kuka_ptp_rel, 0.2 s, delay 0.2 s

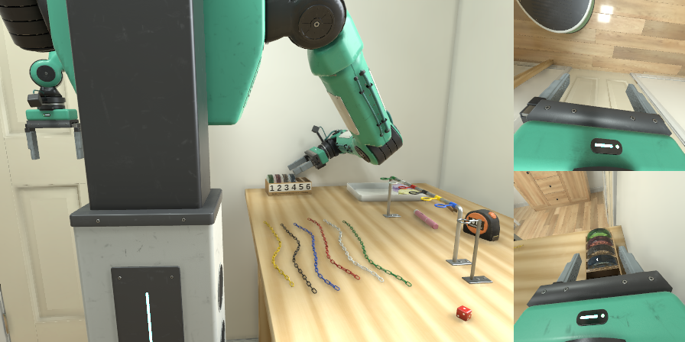R joints 35 34 -25 59 -78 93 -97, 629 -292 90, -10 88 -47, 99 12 1, 73. L joints 120 -15 138 142 101 44 61, 315 388 202, 0 0 -100, 0 100 0, 110. Torso joints 719. Base. Camera -571 -141 333, 98 -1 -20, -1 -100 -1

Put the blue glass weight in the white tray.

R: PTP_REL {A1 0.16, A2 -0.43, A3 -0.27, A4 -1.23, A5 -0.22, A6 -0.15, A7 -0.97}
